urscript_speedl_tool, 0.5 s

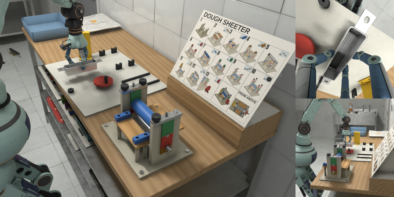R -309 584 1146, 1 100 -4, -54 4 84, 42, tips 0 -37 147, 21 14 145, -20 13 145. Base. Camera 660, 1 56 83, 100 -2 0

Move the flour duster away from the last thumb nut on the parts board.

speedl(in_tool([-0.002, 0.005, 0.040, -0.01, 0.01, -0.03]), a=5)
rq_move(207)
set_thumb([0.000, 0.000, 0.000])
set_index([0.000, 0.000, 0.000])
set_middle([0.000, 0.000, 0.000])
set_base([0.000, 0.000, 0.000])
